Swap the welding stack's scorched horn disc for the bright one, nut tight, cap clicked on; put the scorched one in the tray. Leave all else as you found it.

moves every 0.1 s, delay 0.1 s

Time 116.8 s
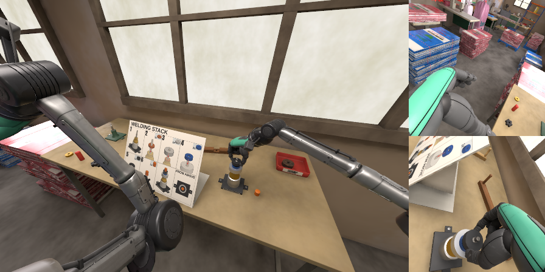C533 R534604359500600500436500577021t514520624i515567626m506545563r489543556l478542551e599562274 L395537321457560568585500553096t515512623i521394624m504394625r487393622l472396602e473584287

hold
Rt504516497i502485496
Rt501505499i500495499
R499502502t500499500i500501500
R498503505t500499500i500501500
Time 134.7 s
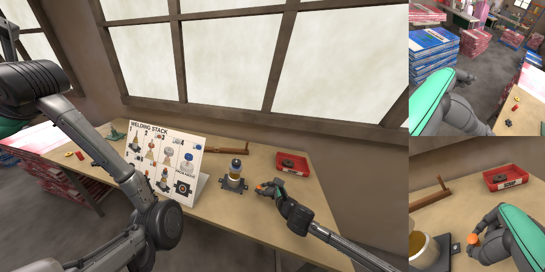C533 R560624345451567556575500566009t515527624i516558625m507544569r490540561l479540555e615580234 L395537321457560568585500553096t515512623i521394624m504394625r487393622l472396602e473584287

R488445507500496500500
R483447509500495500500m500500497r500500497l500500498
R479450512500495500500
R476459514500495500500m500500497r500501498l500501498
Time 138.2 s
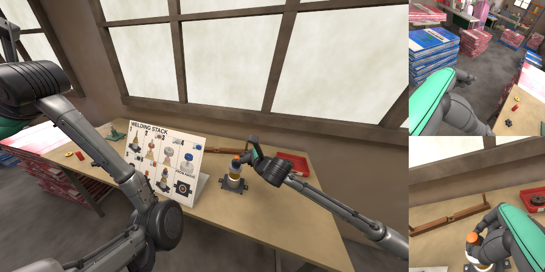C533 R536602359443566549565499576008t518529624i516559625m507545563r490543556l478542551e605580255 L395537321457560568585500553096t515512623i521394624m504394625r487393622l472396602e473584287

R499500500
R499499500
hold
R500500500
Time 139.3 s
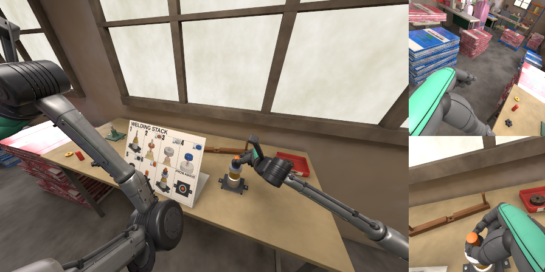C533 R536602359443567549565500576011t518527624i516561626m507545562r490543556l478542551e605580255 L395537321457560568585500553096t515512623i521394624m504394625r487393622l472396602e473584287

R513482489t500498500i500502500
R521472483t499493500i499511499m500499504r500499504l501498502
R524467479t498488500i499516500l500499503
R525466479t498484500i499519500m499499508r500498507l501498506e524475481
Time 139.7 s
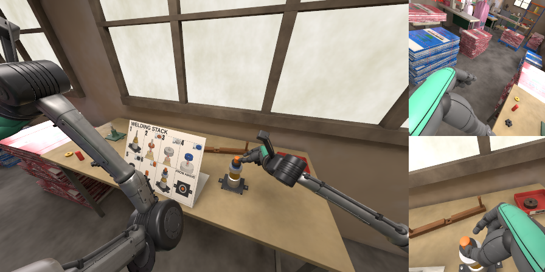C533 R544591352444567549565500576026t516518625i515574626m507544566r490542559l478541553e612575249 L395537321457560568585500553096t515512623i521394624m504394625r487393622l472396602e473584287

R522469481t499482500i500518500m499499507l500499504
R518475484i500513500m499500506r500500503
R514481488t499494500m500501504r500500502l500500502
R508489493t500499500m500501502r500500502
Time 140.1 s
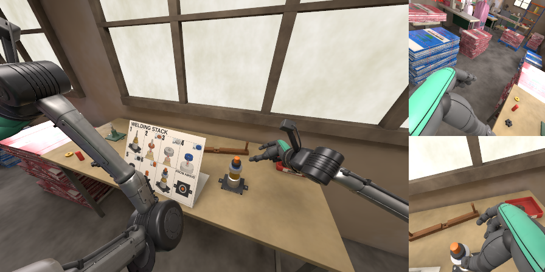C533 R551582346444567549565500576048t515504625i515589626m506543573r490541563l478540557e619567243 L395537321457560568585500553096t515512623i521394624m504394625r487393622l472396602e473584287

hold
Rr500500502l500500501
Rr500499501l500500501
hold
R500499500
hold
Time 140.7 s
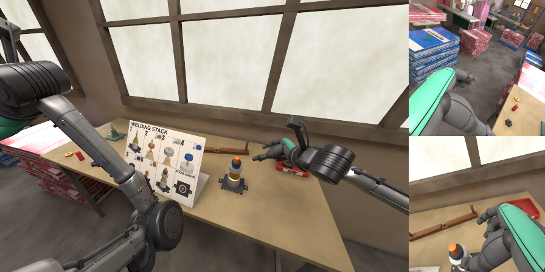C533 R552581345443567549565500576048t515504625i515589626m506544574r490540566l478540559e620566242 L395537321457560568585500553096t515512623i521394624m504394625r487393622l472396602e473584287

hold
hold
hold
hold
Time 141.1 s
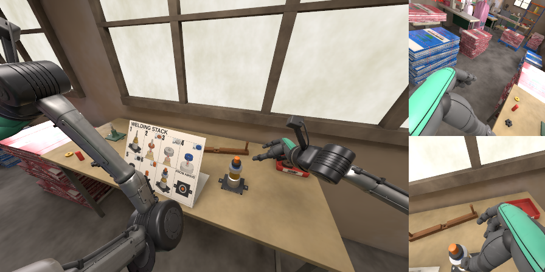C533 R552581346443567549565500576048t515504625i515589626m506544574r490540566l478540559e620566242 L395537321457560568585500553096t515512623i521394624m504394625r487393622l472396602e473584287

hold
hold
hold
hold
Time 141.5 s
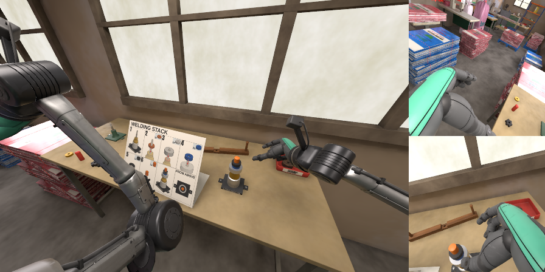C533 R552581346443567549565500576048t515504625i515589626m506544574r490540566l478540559e620566242 L395537321457560568585500553096t515512623i521394624m504394625r487393622l472396602e473584287

done
